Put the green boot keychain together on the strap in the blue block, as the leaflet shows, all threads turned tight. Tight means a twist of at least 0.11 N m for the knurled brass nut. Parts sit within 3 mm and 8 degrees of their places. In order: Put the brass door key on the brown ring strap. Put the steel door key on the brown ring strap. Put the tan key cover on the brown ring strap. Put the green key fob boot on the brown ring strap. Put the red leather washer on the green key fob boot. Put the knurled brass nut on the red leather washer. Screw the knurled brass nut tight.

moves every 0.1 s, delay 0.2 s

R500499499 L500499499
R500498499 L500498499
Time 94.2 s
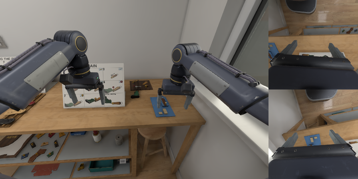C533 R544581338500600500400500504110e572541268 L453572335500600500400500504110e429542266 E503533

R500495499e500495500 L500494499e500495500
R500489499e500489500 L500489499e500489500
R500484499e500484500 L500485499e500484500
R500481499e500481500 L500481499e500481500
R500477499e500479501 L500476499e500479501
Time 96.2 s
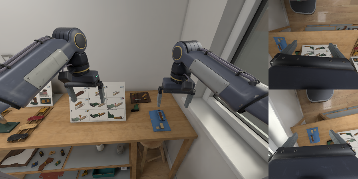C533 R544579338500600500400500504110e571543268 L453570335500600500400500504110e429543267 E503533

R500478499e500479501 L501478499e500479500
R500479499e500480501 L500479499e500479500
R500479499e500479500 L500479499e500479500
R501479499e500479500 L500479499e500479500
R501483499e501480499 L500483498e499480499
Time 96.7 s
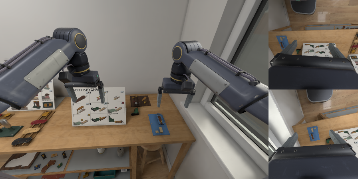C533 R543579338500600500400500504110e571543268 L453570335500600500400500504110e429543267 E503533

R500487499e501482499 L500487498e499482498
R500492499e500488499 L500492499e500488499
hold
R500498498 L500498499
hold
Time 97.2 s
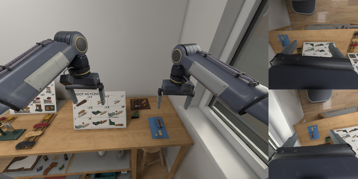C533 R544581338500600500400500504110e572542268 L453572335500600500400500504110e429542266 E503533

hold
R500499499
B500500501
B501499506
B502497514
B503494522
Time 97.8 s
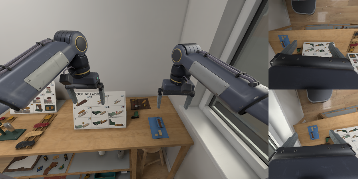C533 R544581338500600500400500504110e572541267 L453572335500600500400500504110e429542266 E503533

B504493530
B505491539
B506489546
B507488554
B508486560
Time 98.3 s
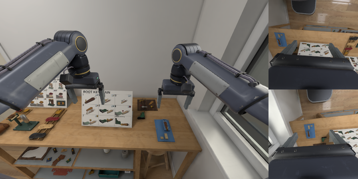C533 R544581338500600500400500504110e572541266 L453572335500600500400500504110e429542267 E503533

B509485566
B510484570
B511483575
B511483577
B512482579
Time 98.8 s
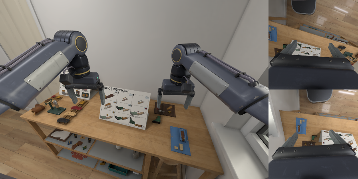C533 R544581338500600500400500504110e571541265 L453572335500600500400500504110e429542268 E503533

B512482580
B511482582
B511482582
B512482580
B511482577
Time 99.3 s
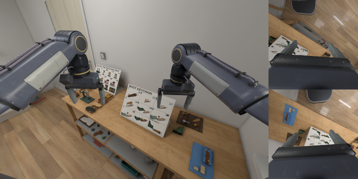C533 R544581338500600500400500504110e571541265 L453572335500600500400500504110e429542268 E503533

B510483574
B510484571
B509485565
B508486560
B507488552
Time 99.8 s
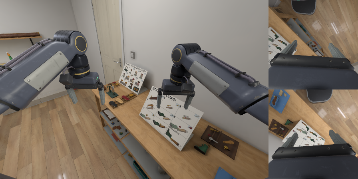C533 R544581338500600500400500504110e571541265 L453572335500600500400500504110e429542268 E503533

B507490547
B506491539
B504493531
B503495522
B502497514
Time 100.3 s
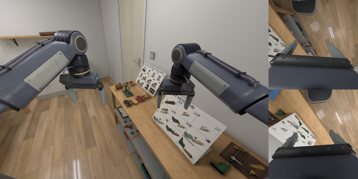C533 R544581338500600500400500504110e572541266 L453572335500600500400500504110e429542267 E503533

hold
hold
hold
E493501
E474506
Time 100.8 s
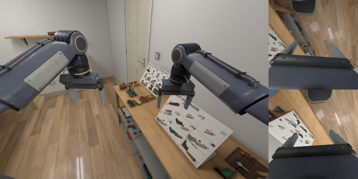C533 R544581338500600500400500504110e572541268 L453572335500600500400500504110e429542266 E503533

E445512
E414520
E385526
E362531
E347534
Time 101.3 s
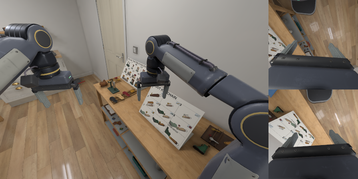C536 R515580346500600500402500479110e559540284 L428571320500600500402500479110e421540247 E489536

E344535
E352533
E368530
E393524
E424517
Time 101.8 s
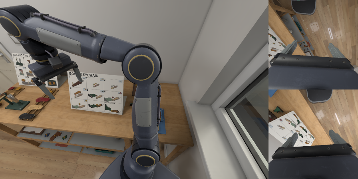C546 R425576320500600500448500415110e501536310 L385567239500600500448500415110e433537184 E442546

E456510
hold
hold
hold
hold
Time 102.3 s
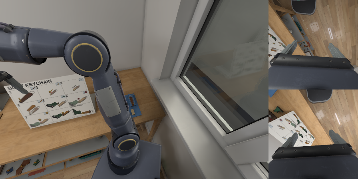C551 R400575291500600500479500402110e475535306 L388565201500600500479500402110e452535165 E423551

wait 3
Re498502505
Re496503509
Re496504511
Re495504511
Re495505510
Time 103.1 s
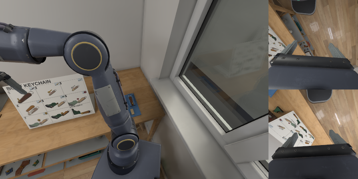C551 R400574290500600500479500402110e474535308 L388565201500600500479500402110e452535165 E423551

Re495505510
Re494505510
Re494505511
Re493506511
Re493507511
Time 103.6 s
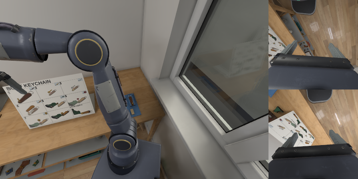C551 R400574290500600500479500402110e471538314 L388565201500600500479500402110e452535165 E423551

Re492508512
Re491508512
hold
hold
hold
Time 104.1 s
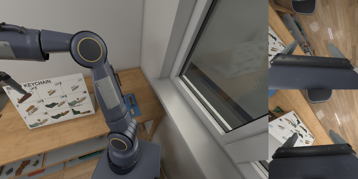C551 R400574290500600500479500402110e468542320 L388565201500600500479500402110e452535165 E423551

R503501506500503500460
R505503516500507501460
R509506530501513502460e522497506
R512509543501518502500
R514512552501522502460
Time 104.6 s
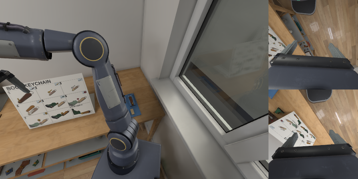C551 R401575294500600500474500403110e470541321 L388565201500600500479500402110e452535165 E423551

R515512555502524502460
R516513559502525502466
R516513558502524502500
R516513559503525502500
R515512557503525502500
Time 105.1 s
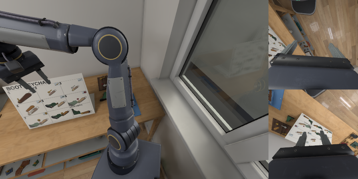C551 R407582321496600503438500422040e486538321 L388565201500600500479500402110e452535165 E423551

R516512558503525502500
R516513559503525502500
R517513560503526501500
R516513558503525500500
R516513559504525500500e491510518
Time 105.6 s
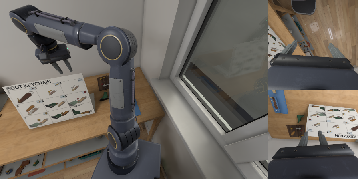C551 R415589354496599509409500460035e490538320 L388565201500600500479500402110e452535165 E423551

R516515559504526500500e490512521
R514520556504527500500e487514523
R511526553504527500500e484518525
R507533549504528500500
R503540545504529499500
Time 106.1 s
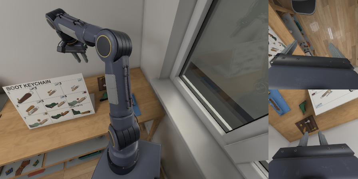C551 R423598386502599516400501508035e484544330 L388565201500600500479500402110e452535165 E423551

R498546538504529498500
R494550530503528498500
R491553524503527499500
R489555519503525499500
R489555516503524498500
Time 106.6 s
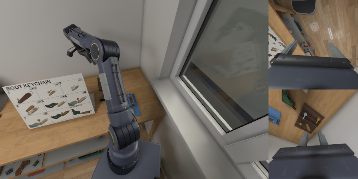C551 R424621410514598517419502559035e471559344 L388565201500600500479500402110e452535165 E423551

R489555515502524497500
R493548512502521498500
R498541508502518499500
R502533505501512499500
R504529503501507499500
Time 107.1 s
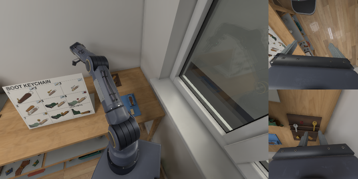C551 R419651419525596511454502589035e455583353 L388565201500600500479500402110e452535164 E423551

R505523502501503500500
R504516501
R502508500e503506503
hold
hold
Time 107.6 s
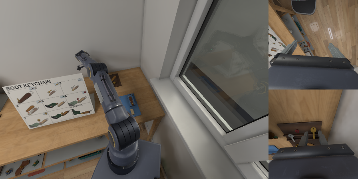C551 R420666422528596509466501594035e452593356 L388565201500600500479500402110e452535164 E423551

hold
hold
hold
R501498498
R501497498
hold
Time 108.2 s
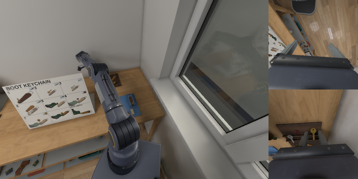C551 R420667422527596509465501594035e453594357 L388565201500600500479500402110e452535165 E423551

hold
hold
R503503500501502499500
R506507501501504498500
R507509501501503499500
R506509501501502499500
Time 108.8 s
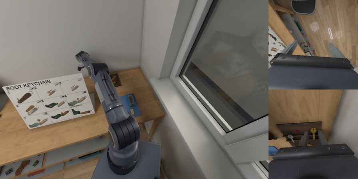C551 R421667422528596510467500594035e453594357 L388565201500600500479500402110e452535165 E423551

R505508500
R503507500
R502503500
hold
hold
